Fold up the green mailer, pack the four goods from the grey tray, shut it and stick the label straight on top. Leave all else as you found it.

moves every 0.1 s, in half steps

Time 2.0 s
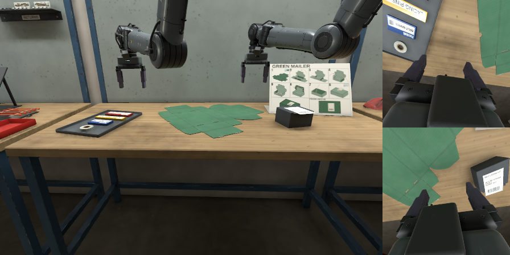C519 R574530499500600500600500496094e608490416 L433532480500600500600500496094e484494408

hold
B502499504
B509498515
B517496530
B525493544
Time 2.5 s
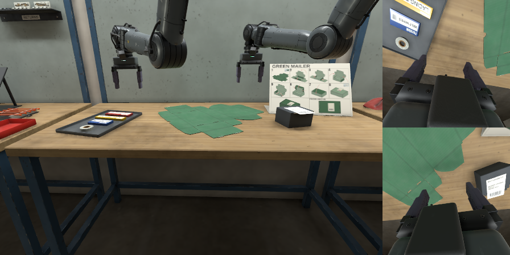C519 R567530504500600500600500503094e607490422 L427532477500600500600500503094e484494408

B532492555
B537491563
B540490568
B542490571
B541491570
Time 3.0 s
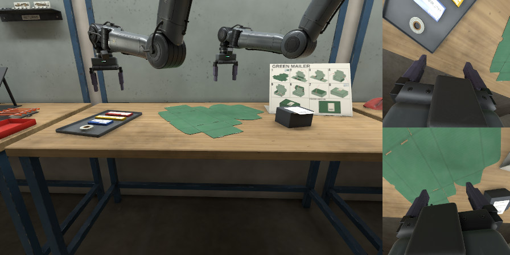C519 R539530524500600500596500528094e599490452 L411532462500600500596500528094e482494409

B538492566
B533492558
B528493548
B520495535
B512497521
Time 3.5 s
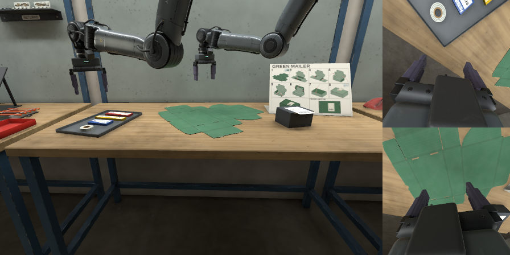C519 R515530533500600500589500545094e586490476 L400531449500600500589500545094e481494410

hold
hold
hold
hold
hold
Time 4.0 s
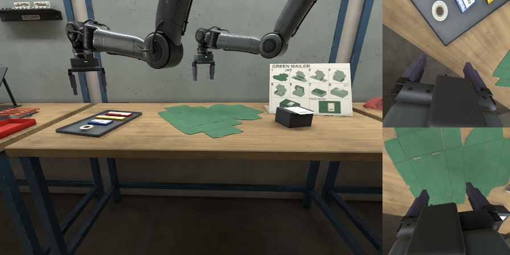C519 R515530533500600500589500545094e585490477 L400532448500600500589500545094e481494410

hold
R502546496500498500500 L530510519500502500492
R507586491500492500491 L560518540500502500484
R522574476500482500500 L576524546500504500500e540512484
R528538463500470500482 L574522545500504500476e532508479
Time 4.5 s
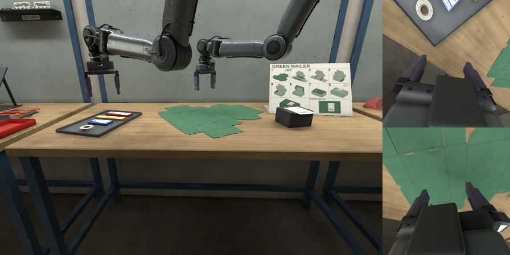C519 R518543529500600500584500554085e588492474 L413535456500600500590500543087e487496408

R531520455500464500500 L572522545e528506481
R532516457500464500490 L572522545500504500483e524506484
R534514457500464500500 L572522545e519504486
R533514455500464500492 L570520545500504498492e517502490
R531514455500466500500 L570522545
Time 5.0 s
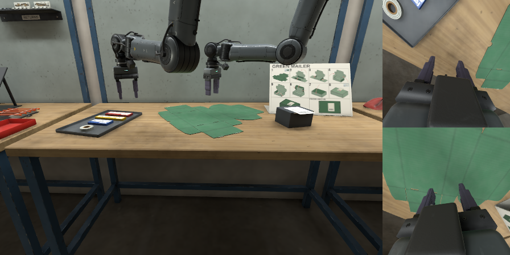C519 R527547517500600501560500580060e598496464 L433541468500600499591500540055e493497403

R532514457500466500492 L572522545502504500492
R532514457498464500500 L572522545502504500500
R532516457498464500491 L572522545500504500492
R532514457500464500500 L570520547500504500500
R532514457500464500492 L572520545500504500492
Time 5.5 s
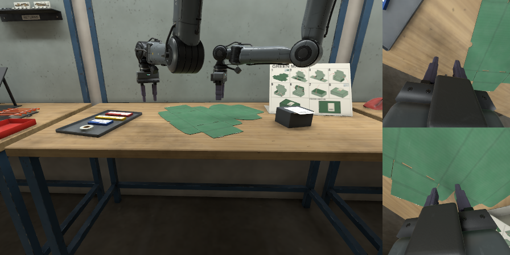C519 R536551505500600500530500596036e608498454 L453547481500600500593501537032e496498403

R533514455500464500500 L572522545
R532514457500466500492 L570522545500502498492
R532514457500466500500 L570520545502504498500
R532514457498464500492 L572520545502504500493
R533514455498464500500 L574522545500504500500
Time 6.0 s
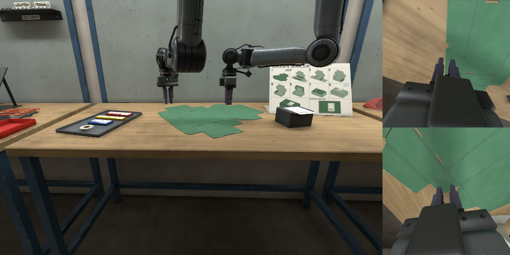C519 R545555493500600500496500600019e619498446 L473554494500600500594500534016e499498407

R532514457500464500492 L572520547500504500493
R534514457500464500500 L572520547
R532514457500466500495 L570522545500504498492
R533518455500466500500 L566528541
R532526459500466500495 L561536538502502500500
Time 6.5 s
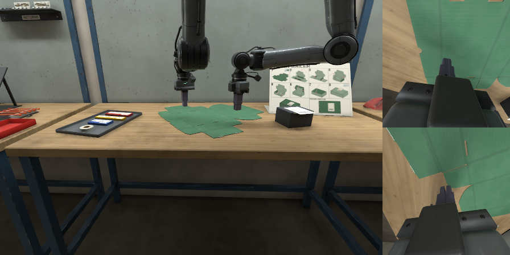C519 R554560480500600500463500593000e632496443 L492561506500600499595500531000e502496417

R523550468500472500500 L540554524502502500500
R514570479498482500500 L517564512
R507548491 L502542502
R500516496 L500514500
R500502498500500500500
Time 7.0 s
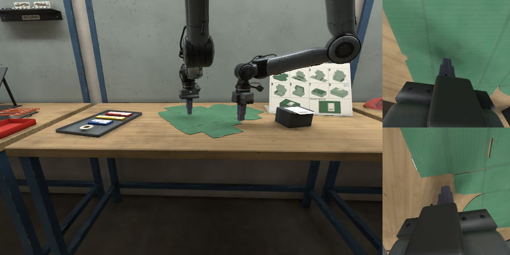C519 R557570476500600500452500588000e638494452 L496571508500600500595500531000e506495422

hold
hold
R498520504 L500520500
R497540508 L500538500
R497536510 L502534502
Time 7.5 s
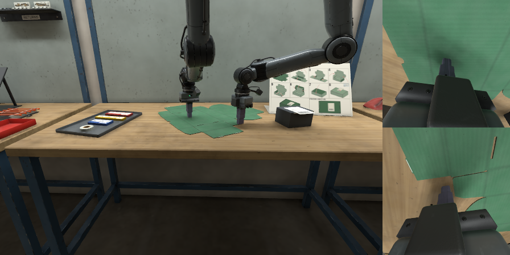C519 R556576478500600500452500588000e638495456 L496576508500600500595500531000e507495423

R497524508 L502522502
R497512506 L498516498
R497504508 L498514498
R495500510
R495498510
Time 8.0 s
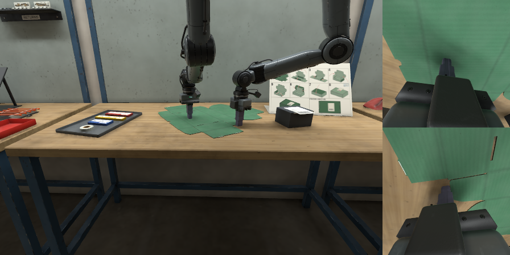C519 R555578480500600500452500588000e636495458 L496577509500600500595500531000e507494424

R495490508
R497478506
R497468506
R495462510
R493462513
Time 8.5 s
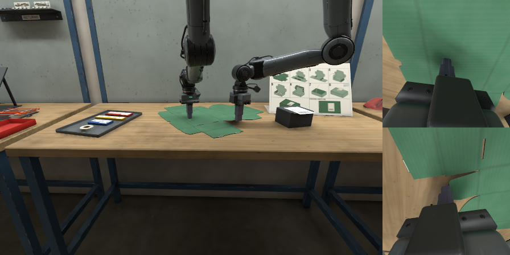C519 R555571481500600500452501588000e635495454 L496577509500600500595500531000e507494424

R488462517
R486462523
R483464529
R483468530
R481476532
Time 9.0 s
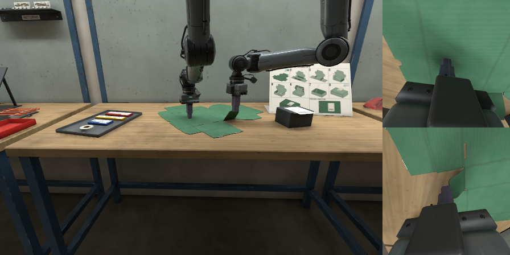C519 R551562487501600500452501588000e627497446 L496577509500600500595500531000e507494424

R481482534
R480488536
R483498530
R488510525
R487526527
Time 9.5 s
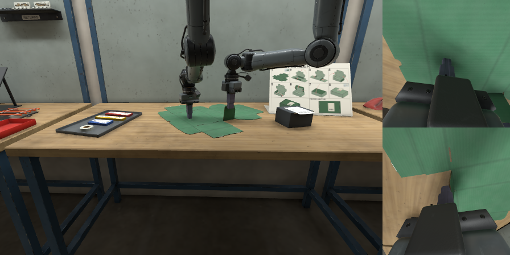C519 R547561496500600500452500588000e619498449 L496577509500600500595500531000e507494424

R485538531
R483534534
R481526534
R483532532
R485536529
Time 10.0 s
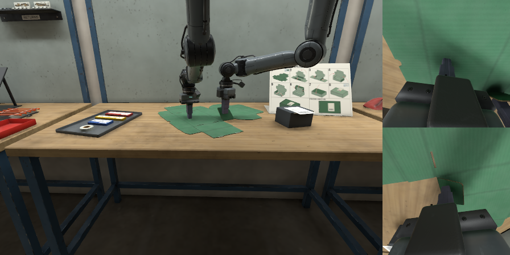C519 R541571505500600500452500588000e616498461 L496577509500600500595500531000e507494424

R490538519
R495534512
R499520506
R502500500
R505470488
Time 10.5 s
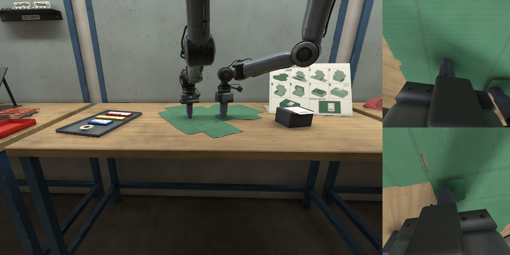C519 R541575507500600500452500588000e614497467 L496577509500600500595500531000e507494424

R512438477 L500508496
R520428464 L500476496
R524432460500500500515 L500444496
R519442468 L498452498
R514452481500500500536 L500482500
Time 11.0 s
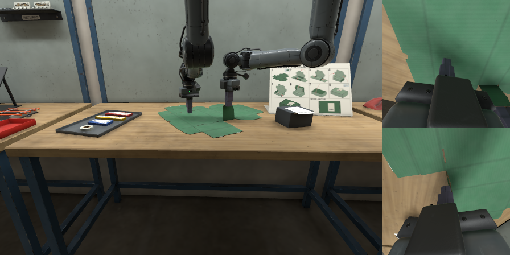C519 R545557498499600500452500588006e616498449 L495569508500600500595500531000e506495421

R511464495
R506476505
hold
R500496502
L500500500
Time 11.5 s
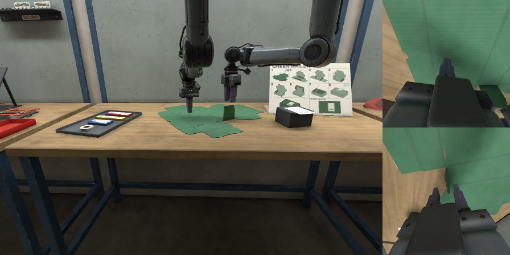C519 R546553499499600500452500588036e613498444 L496569508500600500595500531000e506495421

R500500500
R500508500 L500494500
R498536502 L500468500
R497566506500498498486 L500442500
R499572508 L498430500
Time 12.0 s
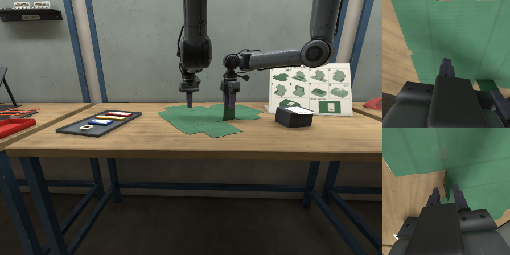C519 R546563499501600500452500587036e617498451 L496560508500600500595500531000e504496420

R499562508 L500432500
R500538504 L500458498
hold
hold
R500500498500500502478
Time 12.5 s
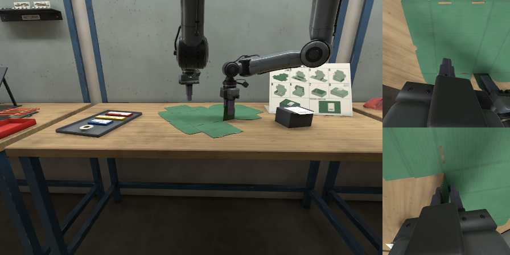C519 R546569500500600500452500588015e620498458 L496553508500600500595500531000e502496419

R500500500 L500500502
hold
hold
L500500496
R502496500500494500500 L499496472
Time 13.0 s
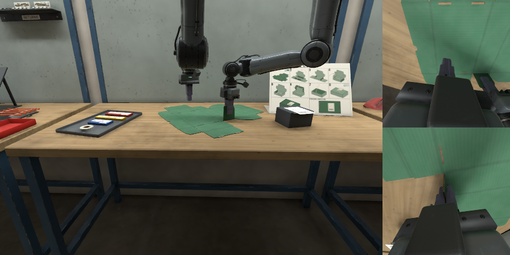C519 R546569500500600500451500587006e620498458 L496552508500600500595500531000e502496419

R504492500500484500500 L499492446
R504494500500474500500 L498490434
R504498504500468498500 L498490440
R503500510500464500500 L499494466
R501500514500464500500 L501498488
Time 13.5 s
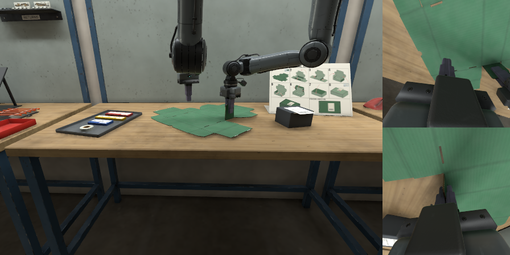C519 R547568501500600500429500570006e619498459 L495550494500600500595500531000e500498405

R498500520500466500500
R496500524498464500500
R492500525500464500500
R489500529500464500500
R489498533500464500500
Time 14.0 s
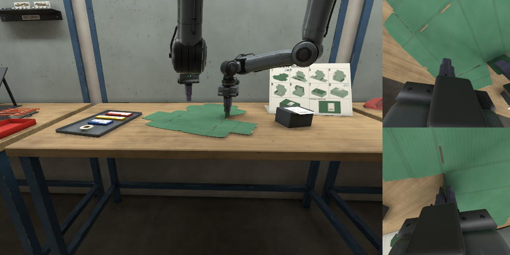C519 R545568509500600500409500542006e615497467 L495550494500600500595500531000e500498405

R485498535500466500500
R482500536500466500500
R480500540500466500500
R478500544500464500500
R473500546500464500500
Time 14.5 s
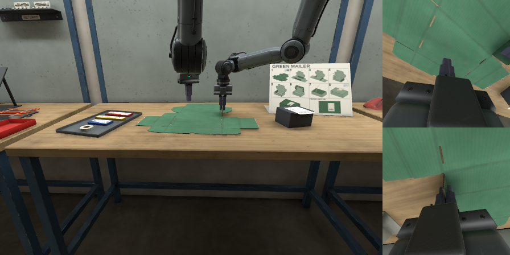C519 R539568520500600500400500509006e609494481 L495550494500600500595500531000e500498405

R471498549500464500500
R471498551500466500500
R467498551500466500500
R465500549500466500500
R470500541502472502500
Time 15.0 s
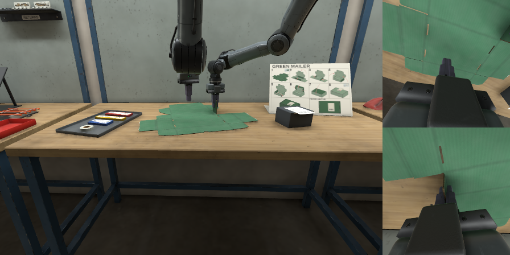C519 R531568533501600500403500476006e599485497 L495550494500600500595500531000e500498405

R479500530502480502500
R488502515500490500500
R495506506500496500524
hold
hold
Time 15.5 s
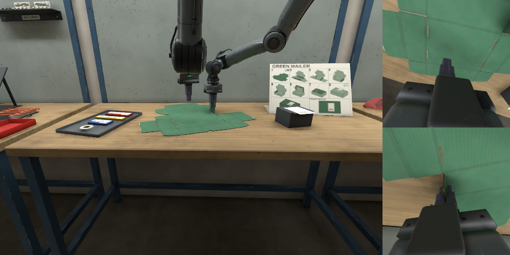C519 R528569536500600500405500469006e596482501 L495550494500600500595500531000e500498405

hold
hold
hold
hold
hold
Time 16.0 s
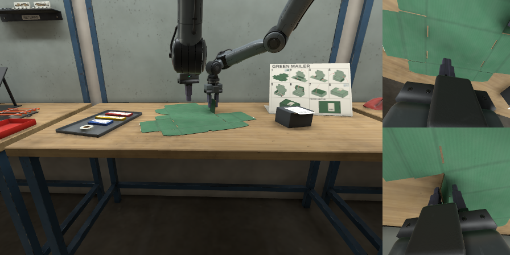C519 R529569536500600500405500469030e596482501 L495550494500600500595500531000e500498405

R498492500
R498454498 L500504500
R500416498500502500500 L500508502
R508424499500514500500e488510481 L500508502
R516452498500528500497e484520462 L500508500
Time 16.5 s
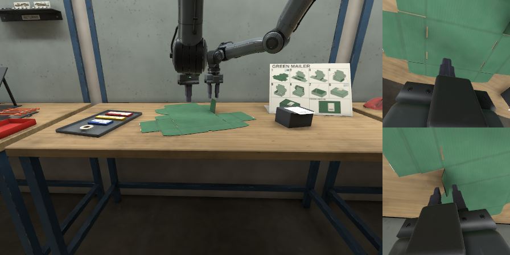C519 R529555536499600500403500476030e595483499 L495552495500600500595500531000e500498405

R521480492498534500500e483524450 L500508496
R521494494498536498500e489524449 L500508498
R523500494500536498500e495522451 L500508502
R523500494502536498500e499522452 L500508502
R523502494500536498500e501520450 L500508500
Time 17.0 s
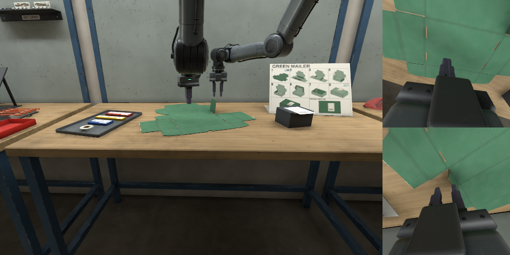C519 R535553534500600500401500510027e593490485 L495554494500600500595500531000e501498405

R519500494500532500500e504516456 L500506498
R512500497500520500500 L500504500
hold
R500498500502500500497
hold
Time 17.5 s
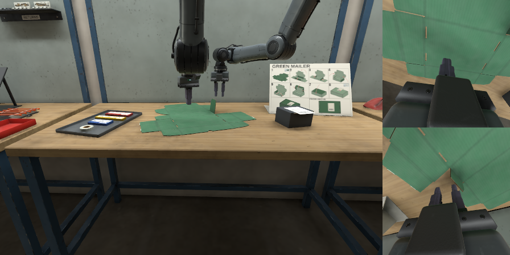C519 R537553534500600500403500522027e593492479 L495555494500600500595500531000e502498405

R502502498500500500500
hold
R500500502
hold
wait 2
R508500497500516500500 L500502500
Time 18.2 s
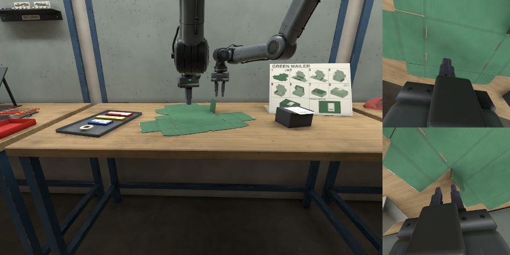C519 R538553534500600500403500522024e594492479 L495555494500600500595500531000e502498405

R517500494500530500497e507512467 L500506500
R521500492500536500500e510512463 L500508498
R521500494500536500500e511510471 L500508498
R520500496500536500500e512508475 L500508502
R520500496500536500500 L500508502
